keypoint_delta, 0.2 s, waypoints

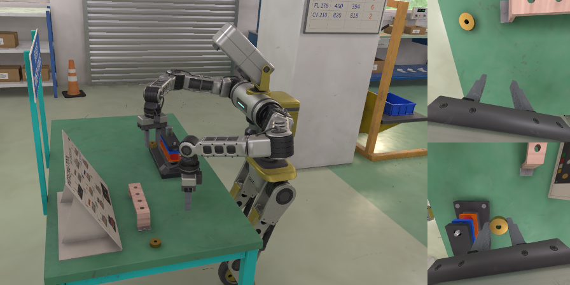R -211 697 1554, -1 100 0, -84 0 -53, 35. L -44 760 1217, 1 100 0, -6 0 100, 52. Base. Camera 861, 2 40 92, 100 -6 0

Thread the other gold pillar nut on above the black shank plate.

R501499500469500481529501518 L501500500499500500499500500 B500500458
